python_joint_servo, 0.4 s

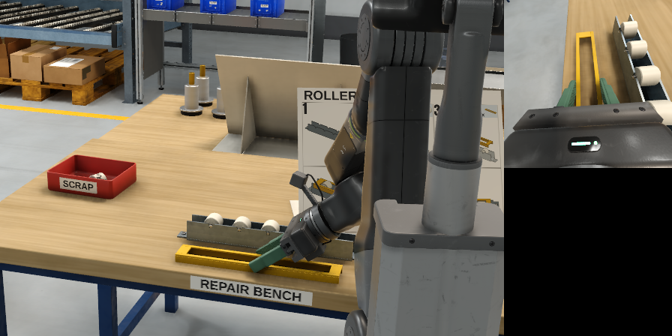R joints -7 20 110 68 53 65, 406 186 869, 17 77 -61, 98 -22 0, 44. Torso joints 318. Base. Camera -957 193 1520, 94 1 -33, 2 -100 3
arm.servo_j([-0.126, 0.345, 1.914, 1.184, 0.930, 1.133])
arm.gripper.move(0.044)
torso.move(0.318)
base.move(0.000, 0.000, 0.000)

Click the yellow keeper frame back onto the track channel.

arm.servo_j([-0.140, 0.236, 1.851, 1.078, 0.991, 1.329])
arm.gripper.move(0.034)
